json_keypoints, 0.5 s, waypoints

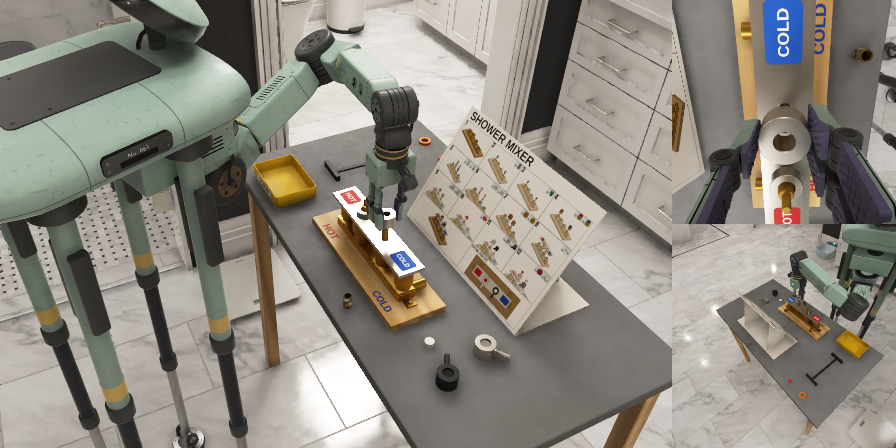R 423 -314 171, 0 0 -100, -94 35 0, 36. Base. Camera -396 -980 1022, 55 54 -64, 70 -71 0
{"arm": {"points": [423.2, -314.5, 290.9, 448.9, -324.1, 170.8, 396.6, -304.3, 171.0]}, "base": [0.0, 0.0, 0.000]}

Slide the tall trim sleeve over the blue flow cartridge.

{"arm": {"points": [422.2, -313.9, 281.6, 445.5, -322.8, 161.5, 398.1, -304.9, 161.6]}, "base": [-0.1, 0.0, 0.000]}
